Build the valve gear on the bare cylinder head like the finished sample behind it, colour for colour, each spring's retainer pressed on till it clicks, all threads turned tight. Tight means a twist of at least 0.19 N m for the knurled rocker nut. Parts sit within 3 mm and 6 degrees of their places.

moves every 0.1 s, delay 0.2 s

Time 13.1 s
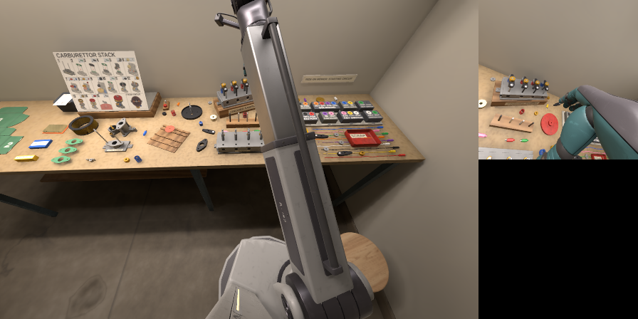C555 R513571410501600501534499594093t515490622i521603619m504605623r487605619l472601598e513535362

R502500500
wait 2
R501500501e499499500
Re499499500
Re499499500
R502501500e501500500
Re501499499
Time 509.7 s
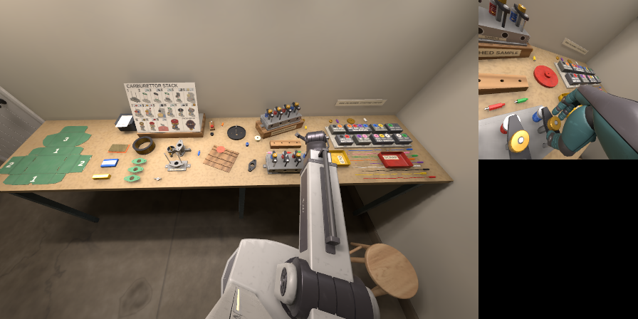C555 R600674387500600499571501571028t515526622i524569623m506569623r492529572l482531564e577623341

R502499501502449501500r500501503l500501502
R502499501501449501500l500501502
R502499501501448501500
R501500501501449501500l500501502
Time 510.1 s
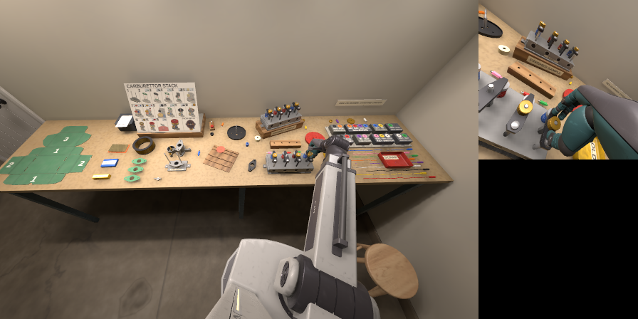C555 R600674387500600499502501600028t515526622i524569623m506569623r492531577l482531569e593623337

R501500501501449501500
R501500501500449501500
R502500501500448502500
R502500501499449501500
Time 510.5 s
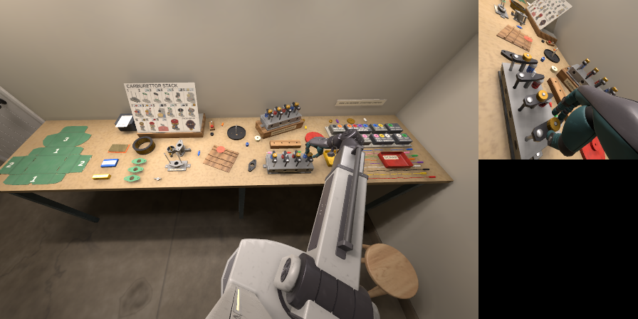C555 R600674387501600500432501573028t515526622i524569623m506569623r491531578l482532570e609623347

R501500501499449501500
R500499501499453501500
R501499501499470501500
R501499500499489501500
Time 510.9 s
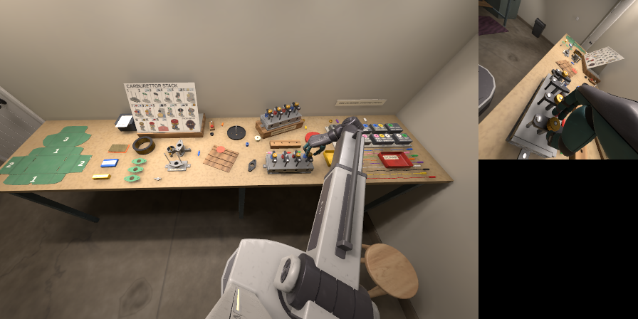C555 R600674387501600500400501504028t515526622i524569623m506569623r491531578l481532571e616624367

R501500500
hold
Rt500502500i500496500m500499500
R500501500t500506500i500492499m500496500
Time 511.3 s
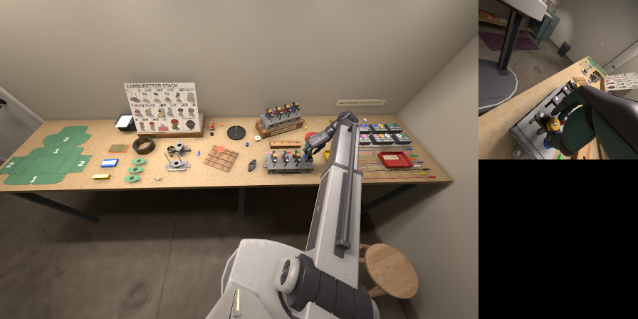C555 R600674387500600500403500477028t515526622i524569623m506569623r491531578l481532571e615624375

Ri500492499m500496500
R501502500500501500500t500505500i500494499m500496500
Rt500500499i499501500m500496500
R501501501500501500500i499501500m500495500
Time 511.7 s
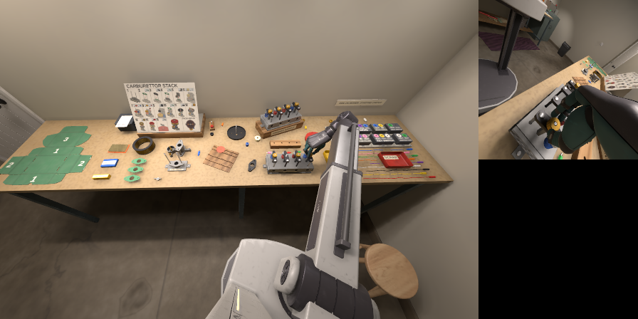C555 R600675387500600499403500477020t515529623i524563623m506565623r491531578l481532571e615624375

R501501501t501509497i499496499m500498499r500500499l501500499
R501501500500501500500t502515496i499492498m500496498r500499496l502499496
R501501500500504500500t502516495i499491498m500495497
R501500500500522500500t501514496r500499496l502499496
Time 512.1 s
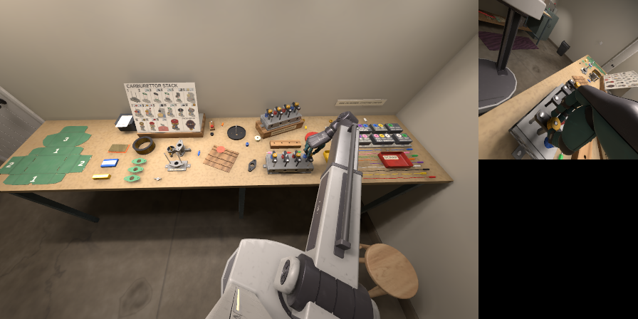C555 R600675387500600499402500479018t515530622i524563623m506564623r491531578l482532570e616624375

R500500500500541500500m499494498r500499496l502500496
R500500500500549500500t502515495i498490498m499493497r500499496l501499496
R500500501500551500500t504518494m499492497r500499496l501499496
R500500501500551500500t504519493i498489497m500491496r500499496l501499496
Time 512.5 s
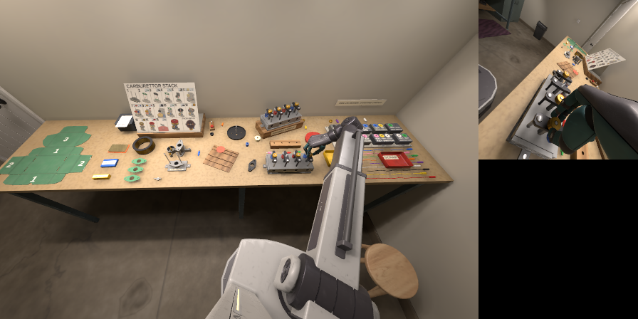C555 R600675387500600499402500520017t513531622i524562623m506564622r492530573l484531564e616624366

R501501501500550499500t504520493m500492497r500499496
R501501500500550499500r500499496
R500501500500551499500r500499496l500501499
R500501500500551499500
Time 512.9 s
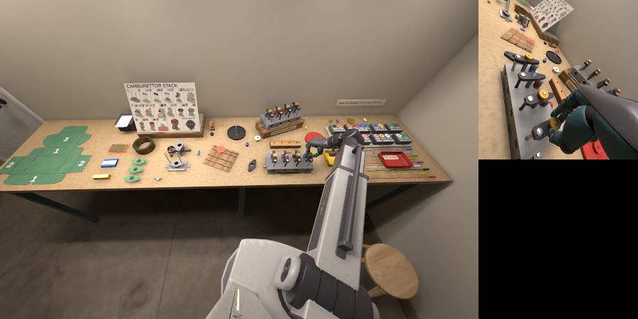C555 R600675387500600499436501577016t514531622i524562623m506563622r492529569l484530560e609624347

R501501500500550499500
R501501500500550499500t504519493r500500497l500501499
R500502500500551499500
R500502501499550499500
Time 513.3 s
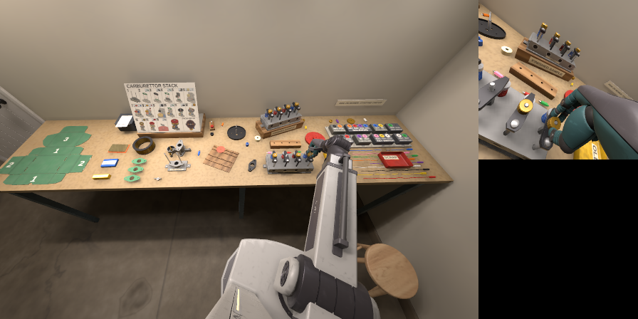C555 R601675387499600499518501598016t514531622i525562623m506563622r492528567l483530558e592624337

R501501501499551499500
R501502500499551498500r500501498
R501502500498552498500
R502501501498551499500
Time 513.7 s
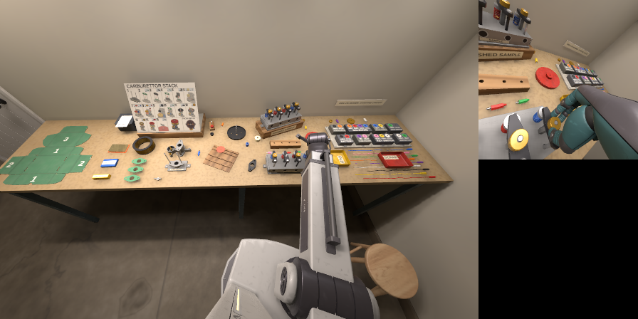C555 R600675387499600501581500558016t514532622i525562623m506563622r492528565l483531557e576623341

R502501500498551500500
R501501500498551500500
R501501500498551500500
R501501500498551500500
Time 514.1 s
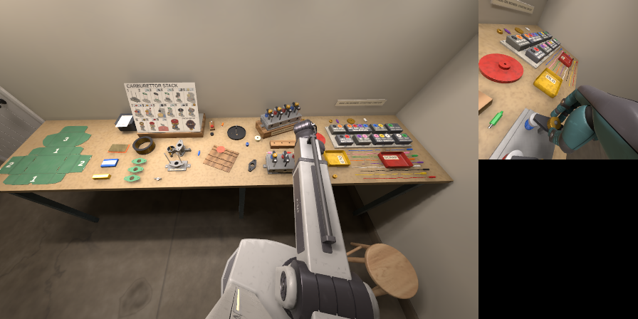C555 R601675387500600502599501485016t514531622i525562623m506563622r492529564l483531556e569624359

R501501500497548500500
R501500500497529501500
R501500500498510501500
hold
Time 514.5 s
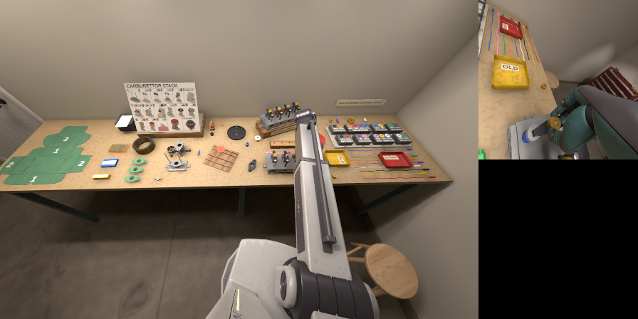C555 R601675387501600501565500424016t514531622i525562623m506563622r492529564l483531556e574624379

hold
Rt503514496i498491498m500494498
R501500499t501505498i499497499m500498499
R502499499t500499500i500501500m500501500r499500500
R502499499500497500500r500500501
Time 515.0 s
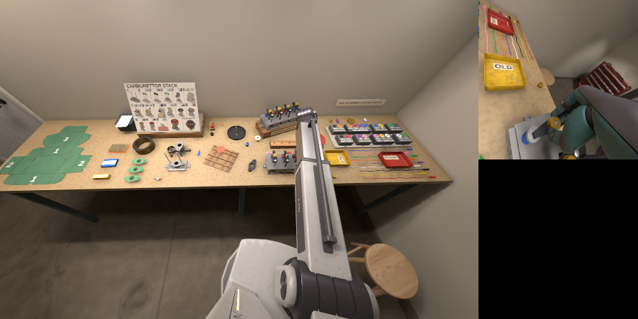C555 R600675387501600500563500422017t514531622i525562623m506563622r492529564l483531556e575624382

R501499499500479500500i500501500m500501500r501500500
R501500500501459501500t500501500i500501500m500502500r500500499
R501500499501451501500t500499499i500503500m500503500r500500499
R501499499501448500500t500497499i500504500m500503500
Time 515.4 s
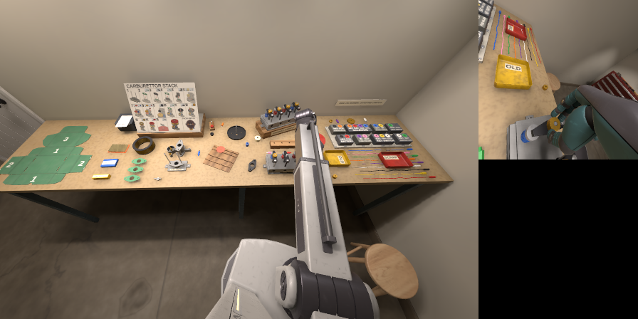C555 R601675386500600500578500437021t514528622i525564623m506564622r493529565l483531557e573624378

R501499500501449499500i500503500
R501500500501448500500
R501500500501449500500i500501500m500501500r499501506l500499505
R501500500501448500500t500501500i499501500r499501507l500499507
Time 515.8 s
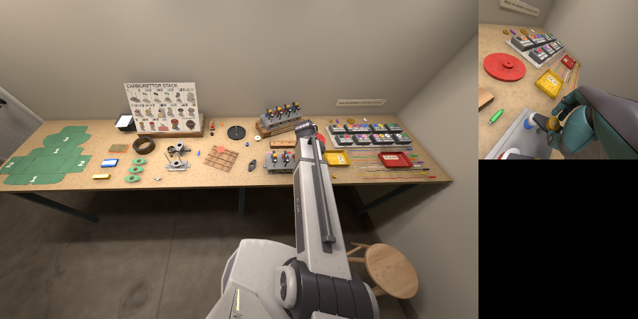C555 R601674387500600500600500509027t514525621i525567623m506568622r493529565l483531557e569623358

R500500500501449501500i499501500r499500504l499500506
R501500500502449501500m500501500r500501503l500501504
R502500500502449501500i500501500r500501503
R502499501502448501500l500501502
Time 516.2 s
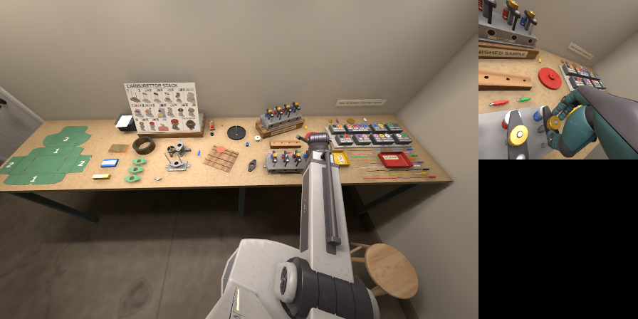C555 R600675386500600499564501577027t514526621i524568623m506568622r492529571l482530563e577623341

R501499501502449501500r499501503l500501502
R501499501502449501500r499501503l500501502
R502499501501449501500r500501503l500500505
R502499501501449501500l500500505
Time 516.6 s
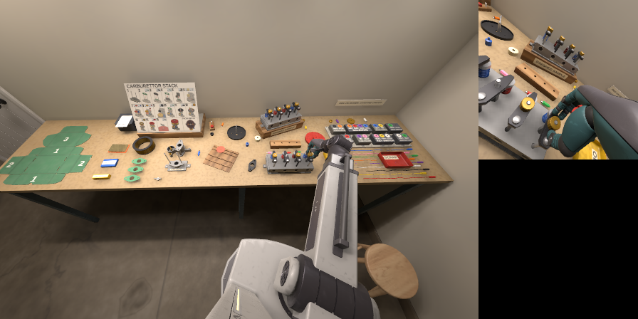C555 R600675386501600499492501600028t514526621i524569623m506569622r491531575l482532566e593623337

R501500501501449501500r500500501l500501504
R501500501500448501500
R502500501499449501500
R502500501499450501500
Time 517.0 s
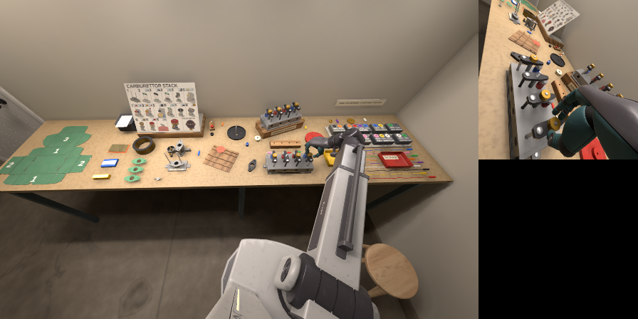C555 R600675386501600500424501565028t514526621i524569623m506569622r491532578l482532570e609623347

R501500501500449501500
R500499501500452501500
R501499501499469501500
hold
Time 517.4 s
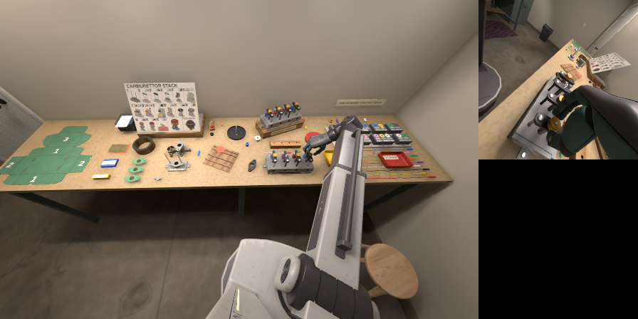C555 R601675386501600501400501504028t514526621i524569623m506569622r491532578l482532571e616624367

hold
hold
R500501501t501502500i500498500m500497500
Rt501504500i500496500m500496500
R500501501500501500500m500496500
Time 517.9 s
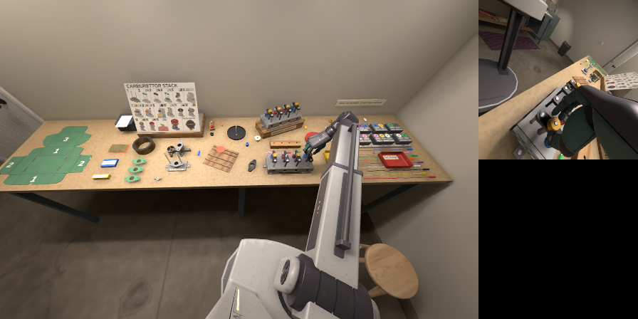C555 R601674386500600500403500477028t514526621i524569623m506569622r491532578l482532571e615624374

R500501501t500503500i500496500m500496500
R500501500500501500500t500498501i500496500m500496501
Ri500496499m500496500
R501501500500501500500i500495499m500501500
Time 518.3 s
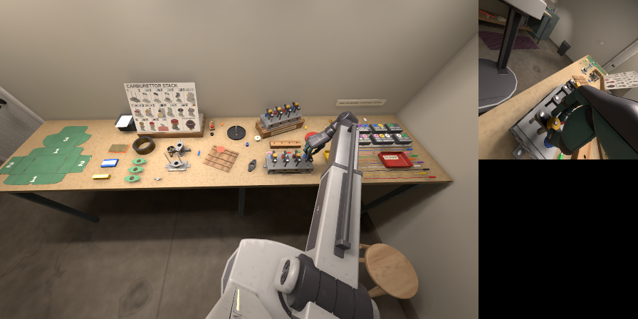C555 R600675387500600500402500478021t515529622i524565623m506565623r491532578l482532571e615624375

R501500501500504500500t500505499i499499500m500497499
R501500501500522500500t501512496i499496499m500494497r500499497l501500498
R501500500500541500500t501515495i498494499m500492497r500499496l502499496
R501500500500549500500i499492498r500499496
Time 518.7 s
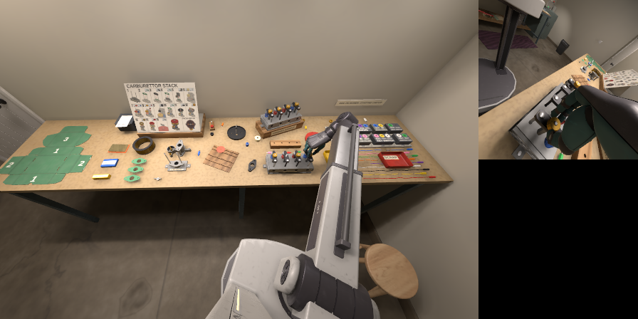C555 R600675387500600500402500481020t515528622i524563623m506563623r491532578l482532571e615624374

R501500500500550500500t502515495i499492498m499492497r500499496l502499496
R500500500500550500500t503516495i498491498m499491497r500499496l501499496
R500500500500551500500t503518493i498491497m499490496r500499496l501499496
R500500500500550500500t503519493r500499496l501499496
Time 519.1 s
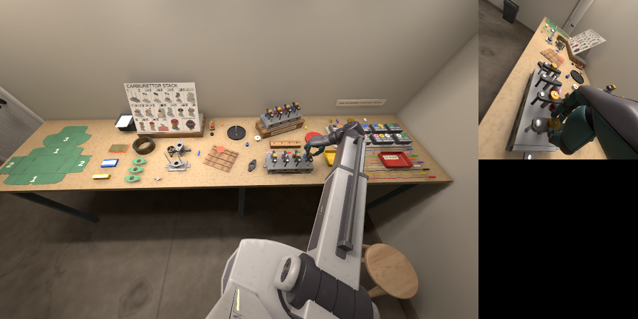C555 R600675387500600499408501539017t514530622i524562623m507562623r491531575l483531567e614624356

R500500500500550499500r500499496l501500496
R500500499500550499500r500499496
R500501499500551499500r500499496
R500501500500551499500t503518494i498490498r500500496l500501498
